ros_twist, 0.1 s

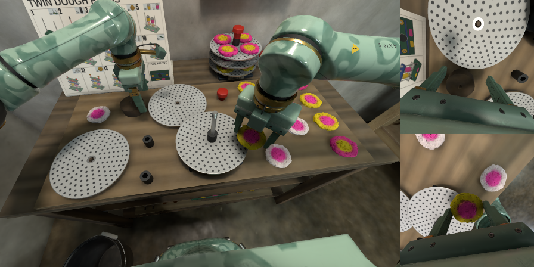R 405 -165 99, 1 0 -100, -67 -74 0, 72. L 608 129 70, 0 0 -100, -100 -1 0, 92. Base. Head -7 56. Camera 205 -9 430, 55 -7 -83, -12 -99 0

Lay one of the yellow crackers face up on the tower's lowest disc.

right_twist: {linear: {x: -0.102, y: 0.219, z: 0.009}, angular: {x: 0.00, y: 0.00, z: 0.00}}
right_gripper: {position: 0.070}
left_twist: {linear: {x: 0.000, y: 0.000, z: 0.000}, angular: {x: 0.00, y: 0.00, z: 0.00}}
left_gripper: {position: 0.092}
cmd_vel: {linear: {x: 0.000, y: 0.000}, angular: {z: 0.00}}
head: {pan: 0.00, tilt: 0.00}
